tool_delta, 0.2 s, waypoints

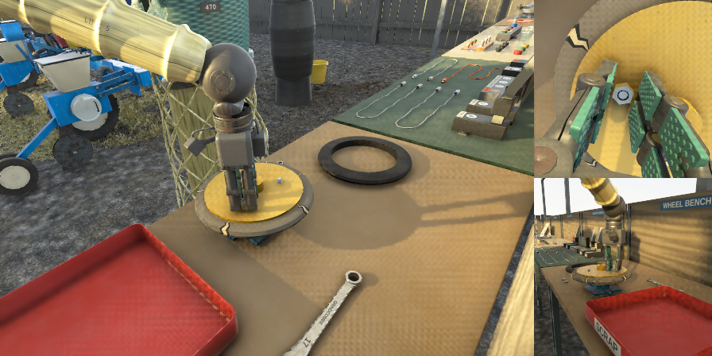R -69 353 471, 0 100 0, 1 0 100, 24. Base. Camera 462, -4 55 83, 100 7 0

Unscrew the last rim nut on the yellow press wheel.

R500500500500500551500 B500500500
